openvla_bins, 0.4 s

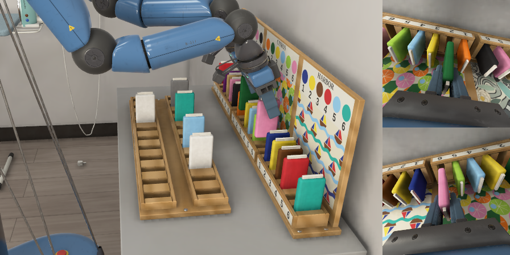R 195 -43 1082, 39 80 46, -16 -44 89, 20. L 168 -114 1216, 38 80 47, -16 -44 88, 20. Base. Camera 1412, 3 -90 -44

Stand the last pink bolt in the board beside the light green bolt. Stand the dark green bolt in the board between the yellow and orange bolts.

133 139 134 128 128 128 0 133 141 136 128 128 128 0 128 128 128
